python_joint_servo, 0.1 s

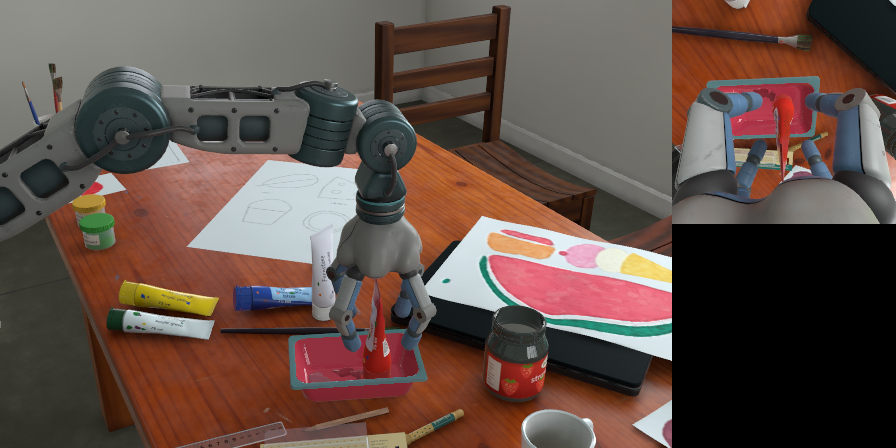R joints 65 42 54 52 1 75 53, -24 -645 97, 0 0 -100, -94 -34 0, 82, tips 0 -51 158, 50 0 157, 0 50 157, -50 0 157. Torso joints 514. Camera -757 -203 686, 79 -41 -46, -47 -88 -1
arm.servo_j([1.138, 0.733, 0.938, 0.906, 0.009, 1.300, 0.920])
arm.gripper.move(0.082)
arm.move_thumb(0.000, -0.051, 0.158)
arm.move_index(0.050, 0.000, 0.157)
arm.move_middle(0.000, 0.050, 0.157)
arm.move_ring(-0.050, 0.000, 0.157)
torso.move(0.514)

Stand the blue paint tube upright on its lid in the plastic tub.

arm.servo_j([1.142, 0.728, 0.930, 0.900, 0.009, 1.314, 0.921])
arm.move_middle(0.000, 0.051, 0.157)
